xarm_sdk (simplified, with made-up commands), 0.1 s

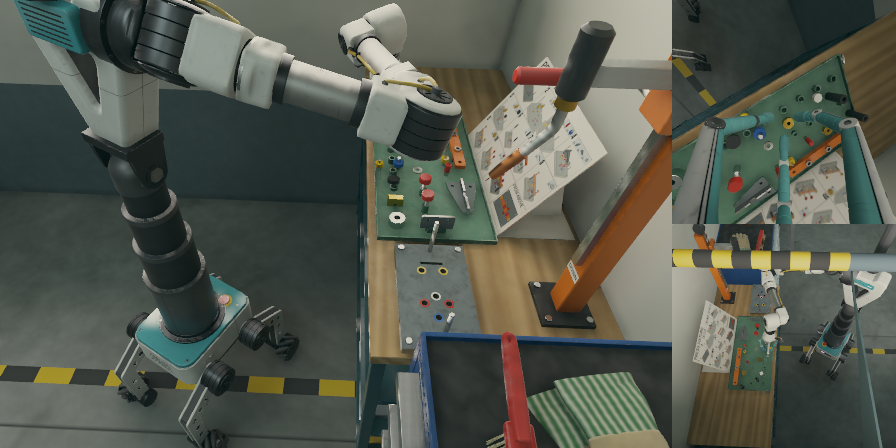R 553 -335 914, 30 3 -95, 83 -49 25, 35, tips 0 -24 200, 21 12 199, -21 12 199. Base. Camera -412 -741 1583, 60 35 -72, 52 -86 2
arm.set_servo_cartesian([552.9, -335.2, 913.6, 165.3, -10.0, 62.0])
arm.set_gripper_position(171)
arm.move_thumb(0.0, -24.0, 199.6)
arm.move_index(21.0, 12.2, 199.4)
arm.move_middle(-20.5, 11.9, 199.4)
base.move(0.0, 0.0, 0.0)

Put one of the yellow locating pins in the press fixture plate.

arm.set_servo_cartesian([554.6, -363.1, 919.5, 176.6, -1.4, 66.9])
arm.set_gripper_position(173)
arm.move_thumb(0.0, -23.4, 199.1)
arm.move_index(20.9, 12.1, 199.5)
arm.move_middle(-20.0, 11.5, 199.1)
base.move(0.1, 0.1, 0.0)
